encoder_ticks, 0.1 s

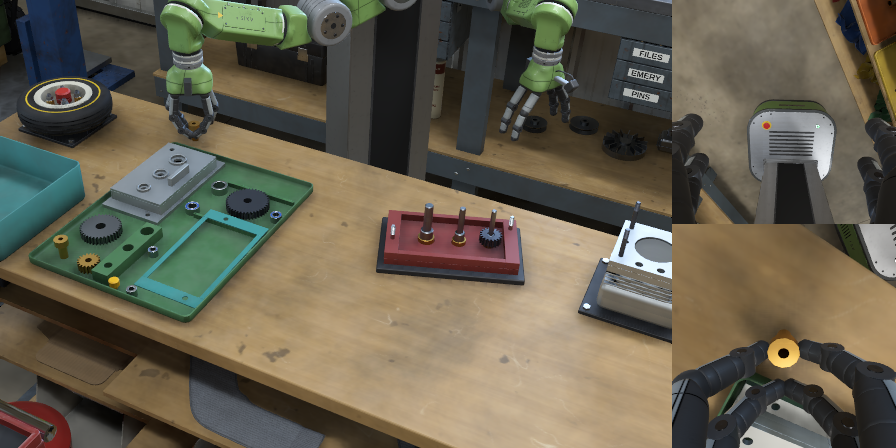R joints 96 -20 80 48 129 136 -28, 40 -607 39, 0 -1 -100, 49 87 -1, 19, tips 18 -17 146, 18 18 146, -18 5 146, -18 -5 146. L joints -26 -37 81 66 125 142 -119, 386 46 31, 0 0 -100, 0 -100 0, 126, tips 18 74 147, 18 -74 147, -18 -74 147, -18 74 147. Torso joints 678. Base. Camera 1540 -1240 984, -67 45 -60, 54 84 2
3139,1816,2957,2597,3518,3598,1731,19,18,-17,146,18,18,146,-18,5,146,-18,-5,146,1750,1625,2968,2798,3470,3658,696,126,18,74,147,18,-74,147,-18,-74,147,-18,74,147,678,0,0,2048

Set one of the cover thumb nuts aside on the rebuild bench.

3139,1817,2955,2598,3519,3596,1733,5,18,-11,144,18,9,143,-18,-4,142,-18,4,142,1750,1625,2968,2798,3470,3658,696,126,18,74,147,18,-74,147,-18,-74,147,-18,74,147,678,0,0,2048
